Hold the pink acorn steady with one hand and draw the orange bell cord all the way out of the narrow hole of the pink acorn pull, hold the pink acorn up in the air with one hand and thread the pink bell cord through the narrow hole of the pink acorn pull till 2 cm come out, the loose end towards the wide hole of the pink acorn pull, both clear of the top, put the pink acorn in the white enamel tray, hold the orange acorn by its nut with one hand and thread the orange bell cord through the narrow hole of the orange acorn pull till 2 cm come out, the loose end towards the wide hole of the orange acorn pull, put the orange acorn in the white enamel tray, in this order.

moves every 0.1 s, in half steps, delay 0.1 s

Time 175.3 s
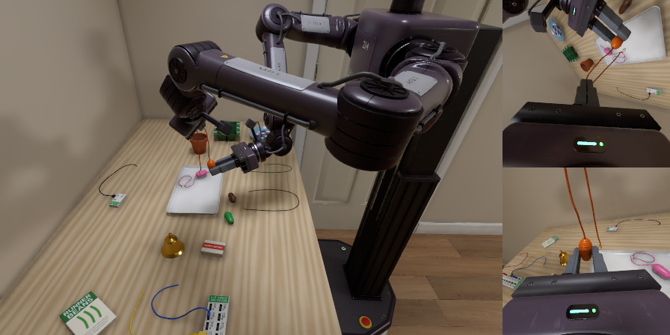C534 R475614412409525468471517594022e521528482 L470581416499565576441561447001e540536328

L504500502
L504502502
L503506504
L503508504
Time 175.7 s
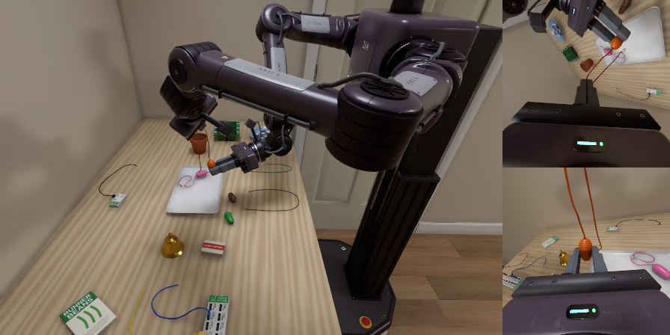C534 R475614412409525468471517594022e521528482 L470582416499565576441561447001e540536328

R503498504502500501500 L504510502
R503498504503500499500 L504512502
L504512502
L504510502
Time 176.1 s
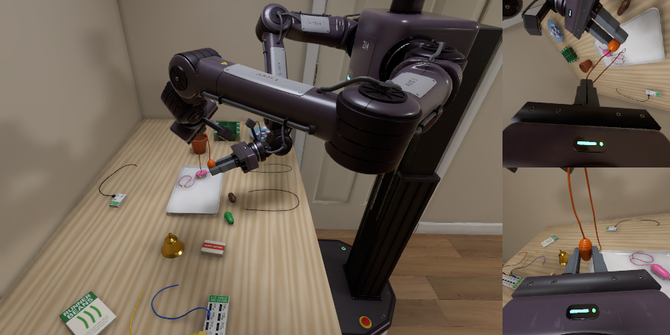C534 R475614413409526468472516595022e521528482 L471584417499565576441561447001e540537328

R502498501502498501500 L504510502
L504510502
R504498502 L504506502
L504502502
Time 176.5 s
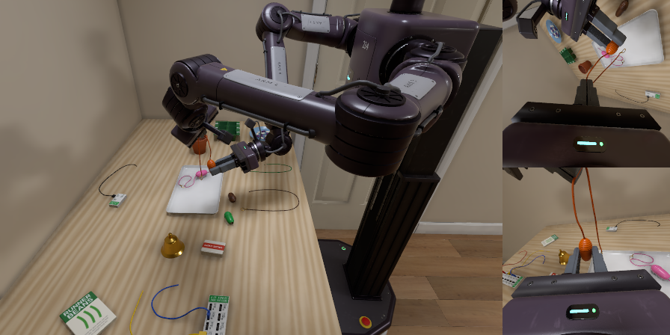C534 R475614413409526468471515594022e521527482 L471587416499565576441561447001e540538327

L503500504
hold
hold
hold
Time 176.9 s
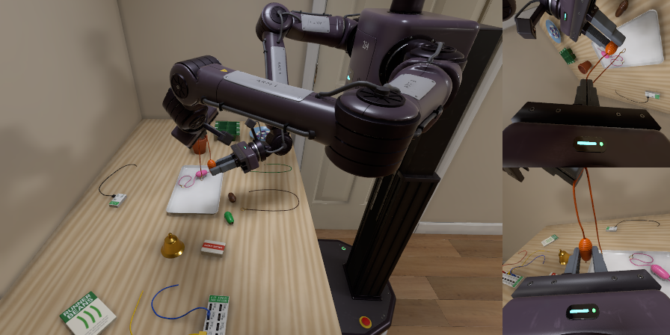C534 R475614413409526468471515594022e521527482 L471587417499565576441561447001e540538327

hold
hold
hold
R501498503501500503500 L504500502
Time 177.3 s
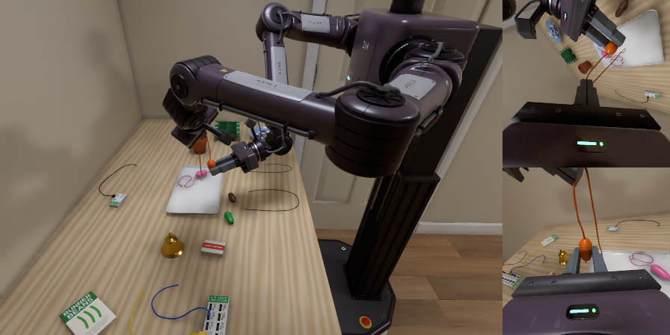C534 R475614413409526468471515594022e521527482 L471587417499565576441561447001e540538327

R501498503502500505500 L504504502
R501498503503500508500 L502508501
R498498504506500511500 L502512501
R496498503506500516500 L504516502
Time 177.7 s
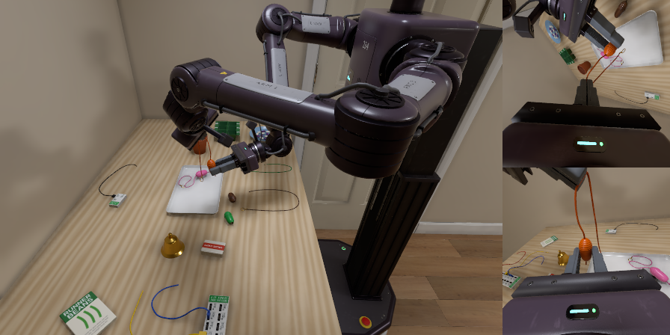C534 R474614413408521468470510595022e521529480 L471589416499565576441561447001e540539327

R498498504505500518500 L504516502
R498498504506500516500 L504516502
R498498504507502514500 L501514503
R500498504505502509500 L501508503
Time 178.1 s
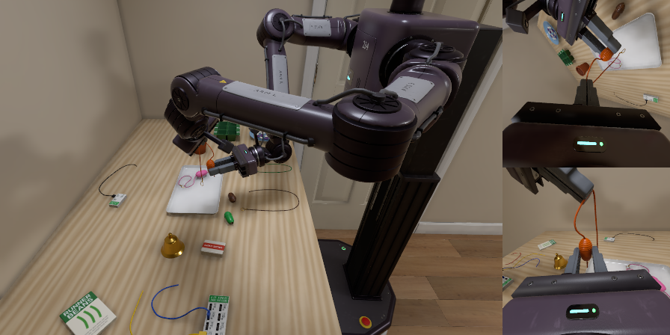C534 R473614413405512470470502595022e522532476 L471593416499565576441561447001e540540328

R501498503502500505500 L501504503
hold
hold
L504498502
